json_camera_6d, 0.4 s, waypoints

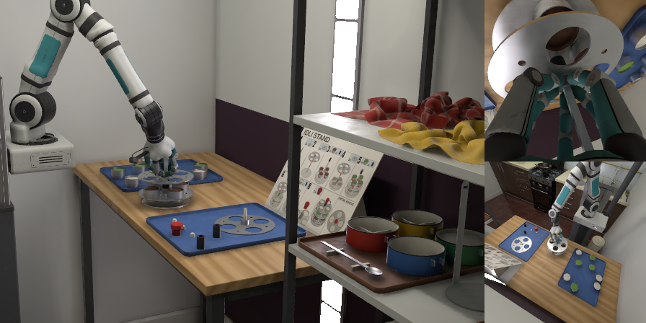R -260 31 2313, 13 72 68, 24 -69 68, 17, tips 0 -17 145, 18 -6 147, 10 14 146, -9 13 145, -17 -5 147. Base. Camera 707, 2 -97 -24
{"arm": {"position": [-0.260, 0.031, 2.313], "rotation": [-0.963, -0.074, 0.259, 0.236, -0.691, 0.683], "gripper": 0.017, "thumb": [0.000, -0.017, 0.145], "index": [0.018, -0.006, 0.147], "middle": [0.010, 0.014, 0.146], "ring": [-0.009, 0.013, 0.145], "little": [-0.017, -0.005, 0.147]}, "base": [0.000, 0.000, 0.000]}

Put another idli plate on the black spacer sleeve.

{"arm": {"position": [-0.259, 0.031, 2.315], "rotation": [-0.963, -0.074, 0.258, 0.235, -0.693, 0.682], "gripper": 0.026, "thumb": [0.000, -0.018, 0.145], "index": [0.019, -0.006, 0.146], "middle": [0.014, 0.018, 0.148], "ring": [-0.013, 0.019, 0.147], "little": [-0.019, -0.005, 0.147]}, "base": [0.000, 0.000, 0.000]}
